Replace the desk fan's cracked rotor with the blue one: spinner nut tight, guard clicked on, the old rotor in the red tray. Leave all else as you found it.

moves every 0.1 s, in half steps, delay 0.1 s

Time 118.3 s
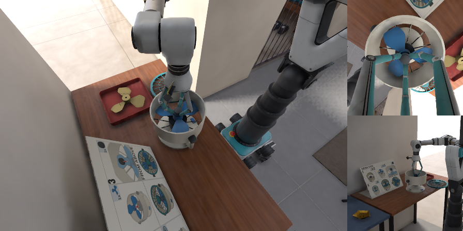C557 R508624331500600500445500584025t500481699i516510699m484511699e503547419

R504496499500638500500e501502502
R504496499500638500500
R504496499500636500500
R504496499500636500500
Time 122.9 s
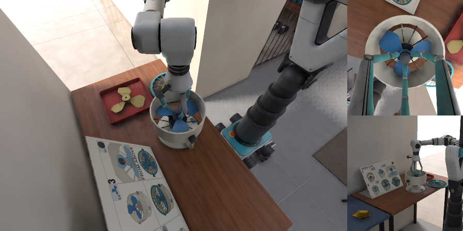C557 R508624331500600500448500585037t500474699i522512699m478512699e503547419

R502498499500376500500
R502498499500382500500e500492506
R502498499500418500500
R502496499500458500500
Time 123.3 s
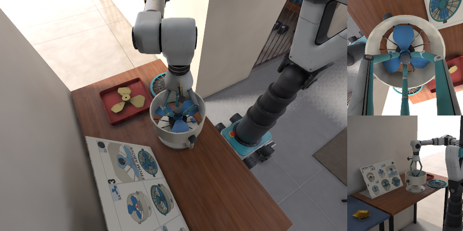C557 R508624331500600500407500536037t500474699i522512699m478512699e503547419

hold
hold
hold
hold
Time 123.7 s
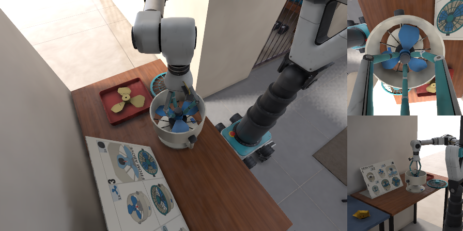C557 R508624331500600500402500518037t500474699i522512699m478512699e503546419

hold
R504498499
R504500499
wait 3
Rt500502500i498499500m502499500
Rt500505500i496498500m504498500
Ri496498500m504498500
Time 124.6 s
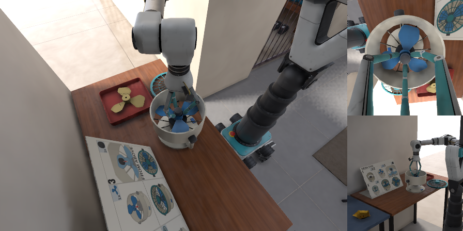C557 R508624331500600500402500518035t500476699i521512699m479512699e503546419

Rt500505500i496498500m504498500
Rt500502499i497498499m504498499
Rt500507497i490495496m510494496
Rt500512496i484491494m517490494
Rt500513496i483490494m518490493
R504496499500506500500
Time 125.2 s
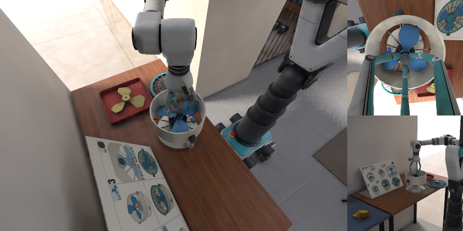C557 R508624330500600500402500518026t500481698i516509699m483510699e503546419

R504496499500544500500
R504496499500588500500
R504496499500620500500i483492494m517489494
R504498499500632500500
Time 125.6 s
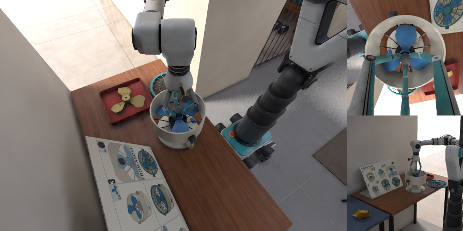C557 R508624331500600500408500540025t500481698i517508699m484510699e503547419

R504498499500634500500
R504498499501634502500e501504502
R504498499501634502500t500513496i480492493m517487493
R504498499500634500500t500511497i483493494m515489494
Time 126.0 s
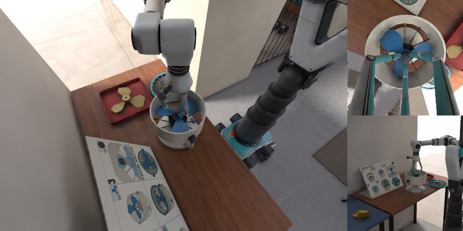C557 R508625330500600500466500594025t500481698i517508699m484510699e503548419

R504500499500636500500
R504500499500636500500t500513496i480492493m518487493
R504500499500634500500t500515495i477491491m520486491e501504502
R504500499500630500500t500517494i475489490m522484490
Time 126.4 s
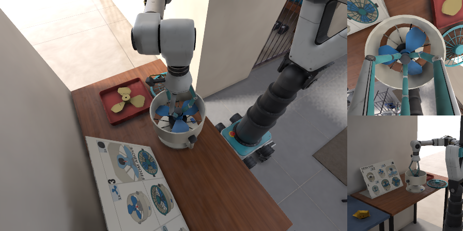C557 R508625330500600500554500584025t500482698i517509699m484510699e503550419

R504500499500608500500
R506500498500584500500i475490490
R506500498500564500500
R506502498500558500500
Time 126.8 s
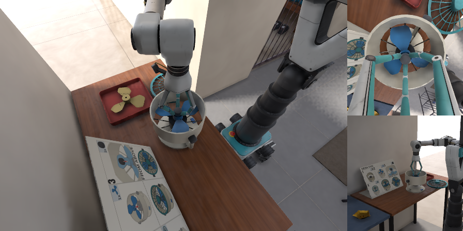C557 R508625331500600500592500540024t500482698i517508698m484510699e503550419

R506500498500556500500
R506500498500556500500
R506500498500554500500
R504500499500554500500i474492491
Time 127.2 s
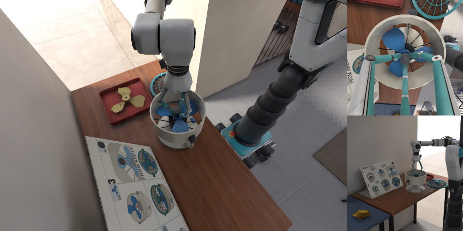C557 R508625331500600500600500506024t500481698i517508698m484509699e503551419

R504500499500556500500
R504500499500556500500t500517495i473494491m520483491
R506500498500556500500e501500502
R506500498500556500500i472496491m519481491
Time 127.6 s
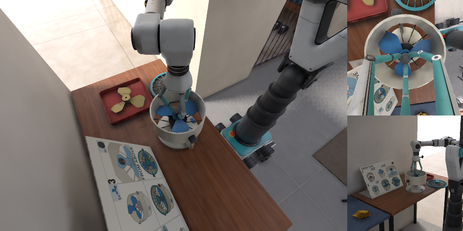C557 R508625331500600500595500469024t500482698i518506698m486511698e503551419

R504500499500556500500
R504500499500554500500i470499491m517479491
R504500499500544500500
R504498499500498500500i469501490m516477491
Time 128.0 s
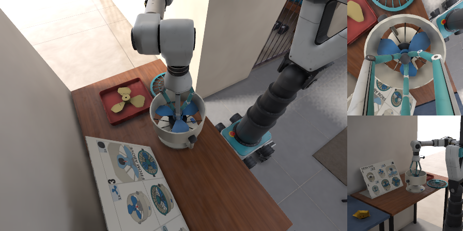C557 R508625331500600500580500440024t500482698i518505698m487512698e504552419

hold
Ri468503490m515475491
hold
hold
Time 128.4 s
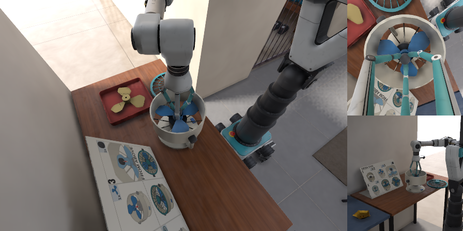C557 R508625331501600500583499444024t500481698i517505698m485511699e504552419

R501498497500506500500
R501498497500512500500t501517495i469503490m516475490
R501498497501514502500
R501498497501516502500m516473489
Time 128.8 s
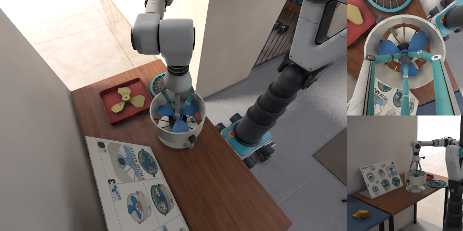C557 R508625331501600500581499442024t500482698i518505698m485511699e504552419

R501498497501516502500
R501498497500516500500t501517494m515472489
R501498497500512500500
hold
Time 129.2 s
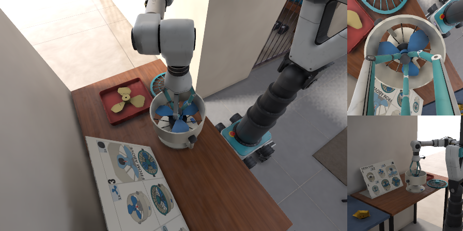C557 R508625331501600500576500435024t500482698i518504698m486512699e504552419

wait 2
Rt501508498i486498496m509489496
R501496497t500501500i500500501m500500501
Rt500499500i500501500m499500500
R504494499t500499500i500502500m497500500
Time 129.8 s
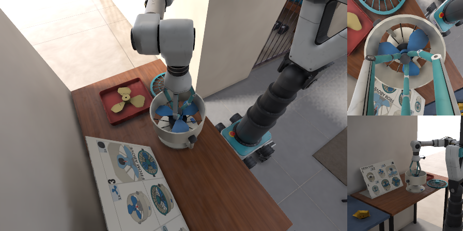C557 R508625331501600500575500433026t500481699i520503698m487514699e504552419

R504492499t500498499i500503499
R504488499t500498500i501503500m497500500
R504480499t500490500i507508500m491503500
R503470501499500503500t500482501i512512501m486505501
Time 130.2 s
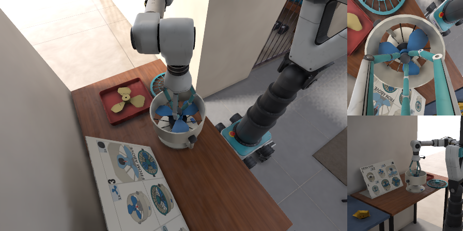C557 R508624330501600500574500433031t500478698i522506698m483514699e503552419

R506452511498500513500t500481501i514513501m483507501
R507438525499500526500t500489500m487505500
R509432554498500535500t500497500i505504500
R509440584499500539500
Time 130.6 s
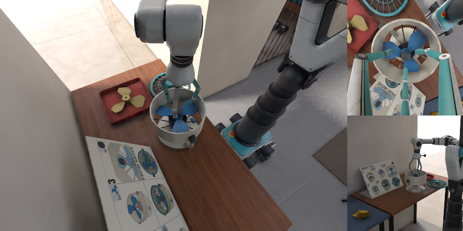C557 R508617332494600499574504433070t500457699i536520700m465521700e503548421

R507460606497500539500
R504480618498500537500e530476612
R503502620500502523500
R501518619
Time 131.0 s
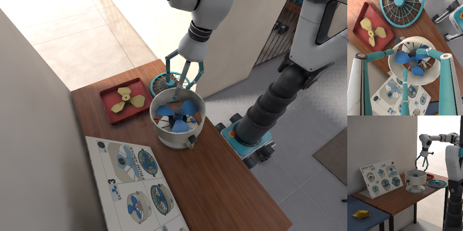C557 R507609349470595497571520433073t500457699i538521699m462522699e506542436

R500532617501500504500
R499542613
R500550611
R500558604
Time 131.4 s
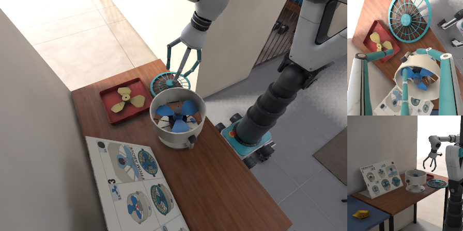C557 R506614370465594497570524433073t500457699i538521699m462522699e517543459

R500558594
R501552580
R501542561
R501530544
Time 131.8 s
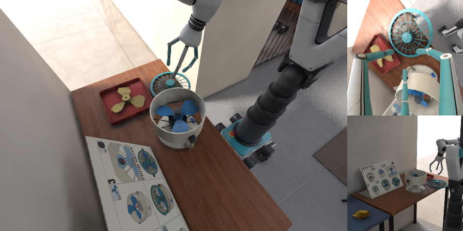C557 R506625389465594498570524433073t500457699i538521699m462522699e533543479

R501516525
R502506510
hold
hold
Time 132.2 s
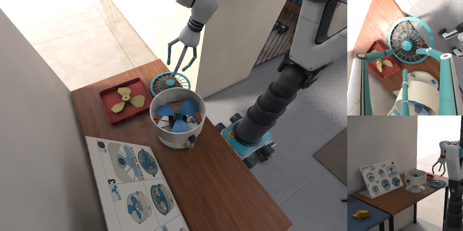C557 R506628393465594498570524433073t500457699i538521699m462522699e536543482

hold
R496504501501500491500t500503500i497499500m502499500
R488514502501500485500t500502500m503498500
R479526506501500478500t500509499i488494498m512494498
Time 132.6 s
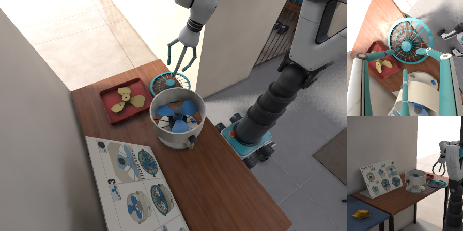C557 R505630394469595498571522433070t500459699i536520699m464521699e536543481

R475540507501500478500t500502500i498499500m503499500
R474552510503500478500t500508499i491495499m508495499
R474562510503500478500t500498501i504502501m496502501
R477570508503500478500
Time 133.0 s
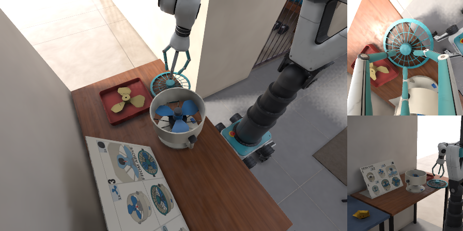C557 R502637395481598499573513433053t500466699i528516699m472516698e535544480

R481570505501500478500
R488564502501500478500e479516478
R492554501501500480500e479512478
R496540499502500487500
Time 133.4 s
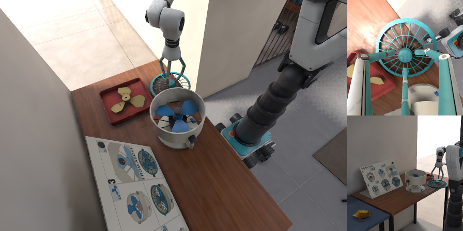C557 R499651396497600500574503433064t500462700i533519699m467519699e530548475

R500528500
R502514499499500498500
hold
hold
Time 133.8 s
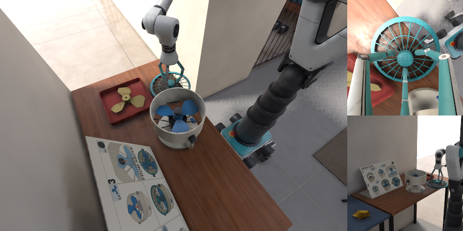C557 R499655396500600500574500433064t500462700i533519699m467519699e528549473

hold
Rt500503500i498499500m502499500
Rt500509500i493496500m507496500
Rt500512500i490494500m510494500
Rt500506500i491495500m509495500
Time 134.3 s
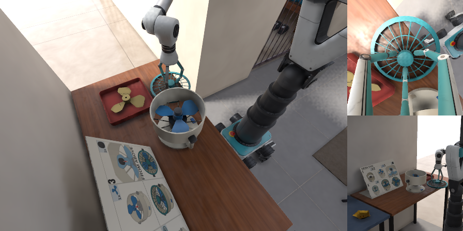C557 R499655396500600500574500433052t500469700i529517700m471517699e528549473

Ri496497500m504498500
R504498499t500508498i492495498m506496498
Rt500520494i478487492m521488493
Rt500530490i465480486m533481486
Rt500527491i467481487
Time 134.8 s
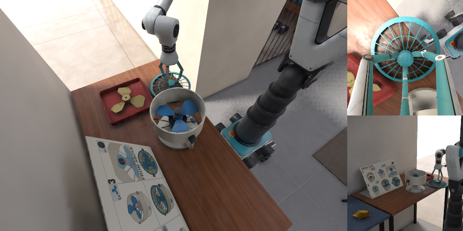C557 R499655396500600500574500433041t500474699i524514699m477514699e528549473

Rt500525492i469481488m531481488
Rt500523492i470482488m529482488
Rt500523493i471482489m529482489
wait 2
R502484499
R503468501
R507440502
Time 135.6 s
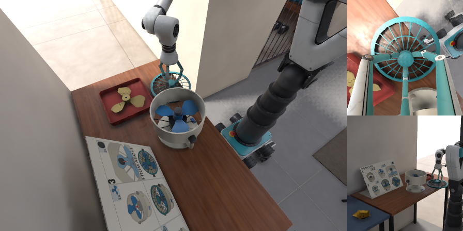C557 R499654396500600500574500433040t500475698i524514699m477514699e529549474

R511418502
R518396502
R520382501
R521374494
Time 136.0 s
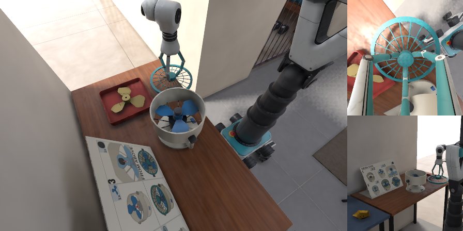C557 R500639397499600500574500433040t500475698i524514699m477514699e531546477

R521374486
R521378469
R516386450t500522494
R512398428e449480446
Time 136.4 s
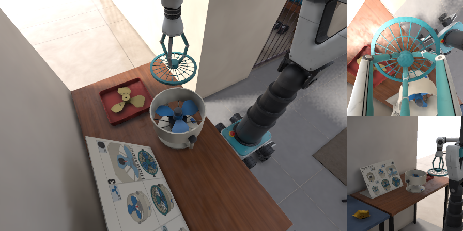C557 R504615392499600500574500433040t500475699i524514699m477514699e531542477

R508414410e438480429
R505430396
R506442387t500521494i472483489m528483489
R510452380
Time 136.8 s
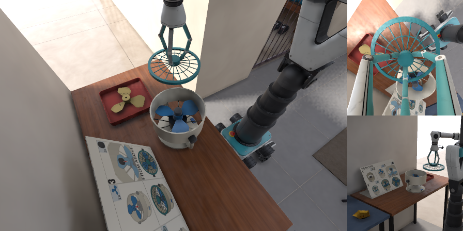C557 R504603378500600500574500433040t500475699i524514699m477514699e522539466

R511460377
R514470376
R516480375e455490389
R517496377e464490388
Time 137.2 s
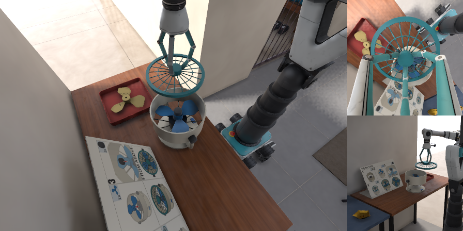C557 R506597353500600501574500433040t500475699i524514699m477514699e508537440

R516514379
R513532395
R511544413
R508546446
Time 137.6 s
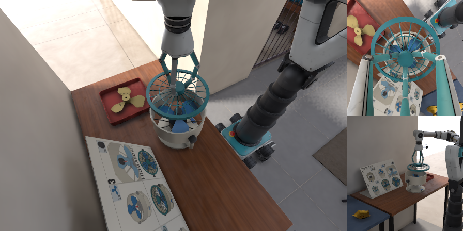C557 R507602334500600501574501433040t500475699i524514699m477514699e503538422

R505540473
R503524490
hold
hold
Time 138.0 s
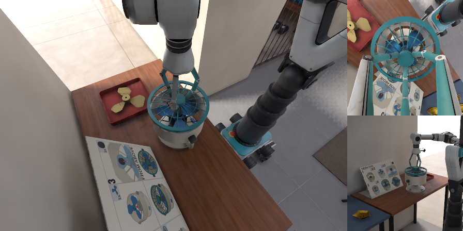C557 R508607331500600500574500433040t500475699i524514699m477514699e503540419

hold
hold
R504504499500504500500
R504510499500508500500
R504514499500512500500
